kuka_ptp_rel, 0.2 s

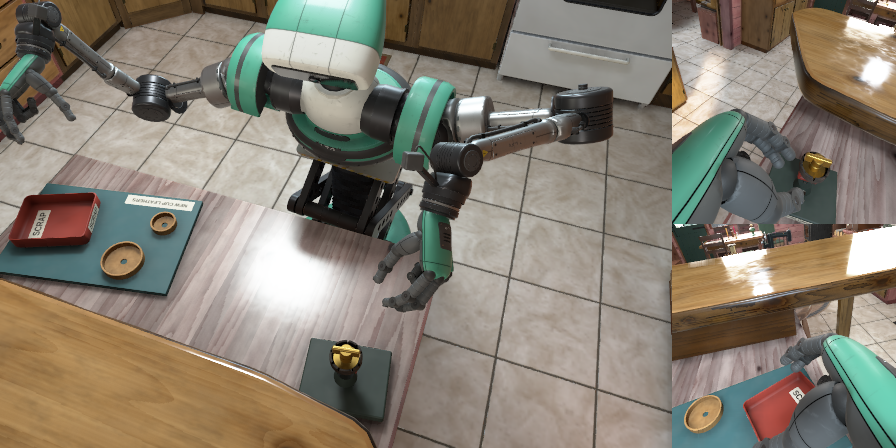R joints 49 61 35 100 -98 100 -139, 485 -458 215, 32 63 -71, 92 -38 7, 85, tips 15 -3 124, 23 96 125, 6 97 126, -10 40 66, -21 39 59. L joints 31 114 15 123 89 -58 107, 545 281 205, 49 -51 -71, -69 -72 5, 28, tips 15 -25 125, 24 -68 125, 6 -68 125, -10 -41 66, -22 -39 60. Torso joints 112. Base. Camera 927 373 887, -54 -25 -80, -41 91 -1

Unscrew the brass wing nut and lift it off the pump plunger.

R: PTP_REL {A1 0.26, A2 4.24, A3 -2.32, A4 -4.27, A5 -1.03, A6 -0.34, A7 -5.63}
R: GRIP(85.0)
L: PTP_REL {A1 -8.64, A2 8.93, A3 5.75, A4 -5.93, A5 5.94, A6 -0.98, A7 -4.91}
L: GRIP(27.7)
